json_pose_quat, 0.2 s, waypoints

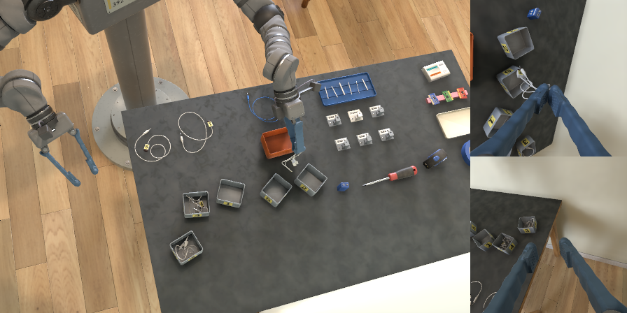R 494 -396 1098, 79 4 -61, 5 -100 0, 36. L 746 136 1046, 68 -9 -73, 70 -24 67, 0. Camera 941 -390 2226, -22 28 -93, 60 80 10
{"right": {"position": [0.494, -0.396, 1.098], "rotation": [0.011, -0.898, -0.023, -0.439], "gripper": 0.036}, "left": {"position": [0.746, 0.136, 1.046], "rotation": [0.258, 0.744, 0.559, 0.260], "gripper": 0.000}}

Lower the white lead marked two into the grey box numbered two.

{"right": {"position": [0.494, -0.397, 1.097], "rotation": [0.014, -0.899, -0.026, -0.438]}, "left": {"position": [0.792, 0.186, 1.037], "rotation": [0.219, 0.563, 0.775, 0.184]}}
